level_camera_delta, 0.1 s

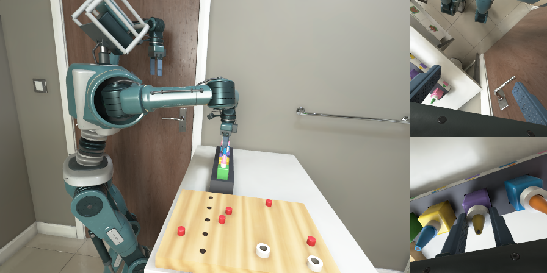R 116 350 988, 0 100 0, 21 0 98, 33. L -233 51 1146, 0 100 0, -45 0 89, 110. Base. Camera 479, 2 29 96, 100 -7 0

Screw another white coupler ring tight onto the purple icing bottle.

R500500500500555500492 L500500500 B500500500
